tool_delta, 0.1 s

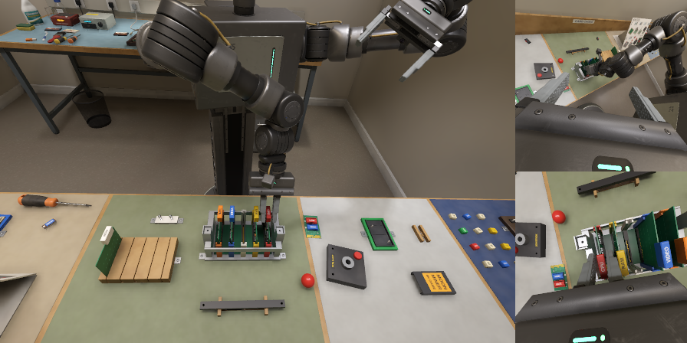R 68 532 361, 2 89 -45, -100 0 -4, 19. L 278 167 526, -66 58 -47, -72 -33 61, 110. Base. Camera 639, 5 71 70, 100 -7 0

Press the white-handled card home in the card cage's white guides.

R507502486 L500500500 B500500500
